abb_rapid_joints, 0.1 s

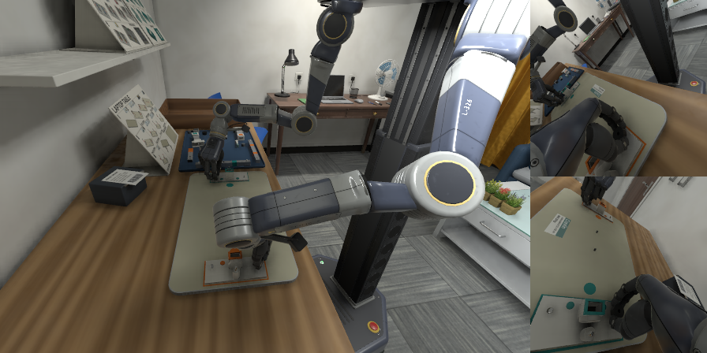R joints 42 15 -11 73 40 -81 -83, 445 -312 831, 0 0 -100, 67 74 0, 16, tips 14 30 124, 24 59 125, 6 63 125, -10 43 56, -22 42 51. L joints 22 46 -68 45 79 -87 -116, 450 113 831, 0 0 -100, 65 76 0, 15, tips 17 -32 124, 24 -60 125, 5 -64 125, -10 -43 56, -22 -42 51. Torso joints 710. Base. Camera 630 470 1298, -39 -77 -51, -91 42 5
T_ROB_R: MoveAbsJ [42.3,14.6,-11.5,72.7,39.8,-81.0,-83.3], vmax, fine, tool0;
T_ROB_R: g_MoveTo 15.5;
T_ROB_R: Set_thumb [13.7,30.2,123.8];
T_ROB_R: Set_index [24.0,58.7,124.8];
T_ROB_R: Set_middle [5.8,62.8,125.5];
T_ROB_R: Set_ring [-10.1,43.0,55.8];
T_ROB_R: Set_little [-21.9,41.7,51.0];
T_ROB_L: MoveAbsJ [22.3,46.0,-68.2,44.9,79.1,-87.1,-115.6], vmax, fine, tool0;
T_ROB_L: g_MoveTo 14.8;
T_ROB_L: Set_thumb [16.8,-32.3,123.6];
T_ROB_L: Set_index [23.8,-60.2,124.9];
T_ROB_L: Set_middle [5.4,-63.9,125.2];
T_ROB_L: Set_ring [-10.1,-43.2,55.9];
T_ROB_L: Set_little [-21.8,-41.6,51.2];
Set_torso [709.8];
Set_base [0.0,0.0,0.0];

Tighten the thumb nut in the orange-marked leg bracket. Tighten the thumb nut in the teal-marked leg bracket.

T_ROB_R: MoveAbsJ [42.2,13.7,-11.1,73.7,39.4,-79.9,-81.4], vmax, fine, tool0;
T_ROB_R: g_MoveTo 0.8;
T_ROB_R: Set_thumb [17.9,52.3,116.2];
T_ROB_R: Set_index [21.4,47.7,120.7];
T_ROB_R: Set_middle [5.2,48.5,119.2];
T_ROB_R: Set_ring [-10.2,43.3,55.5];
T_ROB_R: Set_little [-21.2,40.9,51.6];
T_ROB_L: MoveAbsJ [21.2,46.7,-68.3,43.9,79.3,-88.0,-117.3], vmax, fine, tool0;
T_ROB_L: g_MoveTo 0.4;
T_ROB_L: Set_thumb [14.5,-53.3,115.6];
T_ROB_L: Set_index [22.2,-49.6,121.2];
T_ROB_L: Set_middle [5.6,-51.7,120.0];
T_ROB_L: Set_ring [-10.3,-43.5,55.6];
T_ROB_L: Set_little [-21.2,-40.7,51.8];
Set_base [-0.1,-0.1,0.0];
